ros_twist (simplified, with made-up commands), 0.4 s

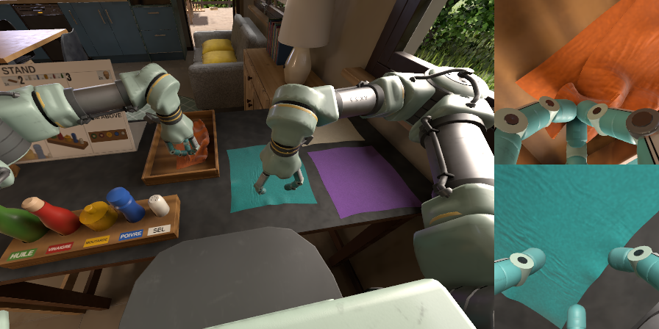R 381 -138 69, 13 0 -99, -99 1 -13, 61, tips 0 -38 147, 33 19 147, -34 19 147. L 563 106 53, 17 -3 -99, 99 0 17, 1, tips 0 8 145, 8 -4 144, -8 -4 145. Base. Head -10 48. Camera 104 -14 471, 65 -12 -75, -17 -98 0

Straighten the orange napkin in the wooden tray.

right_twist: {linear: {x: 0.000, y: 0.000, z: 0.000}, angular: {x: 0.00, y: 0.00, z: 0.00}}
right_gripper: {position: 0.060}
right_thumb: {thumb_x: 0.000, thumb_y: 0.000, thumb_z: 0.000}
right_index: {index_x: 0.000, index_y: 0.000, index_z: 0.000}
right_middle: {middle_x: 0.000, middle_y: 0.000, middle_z: 0.000}
left_twist: {linear: {x: -0.011, y: 0.026, z: -0.038}, angular: {x: 0.00, y: 0.00, z: 0.00}}
left_gripper: {position: 0.000}
left_thumb: {thumb_x: 0.000, thumb_y: 0.000, thumb_z: 0.000}
left_index: {index_x: 0.000, index_y: 0.000, index_z: 0.000}
left_middle: {middle_x: 0.000, middle_y: 0.000, middle_z: 0.000}
cmd_vel: {linear: {x: 0.000, y: 0.000}, angular: {z: 0.000}}
head: {pan: 0.00, tilt: 0.00}
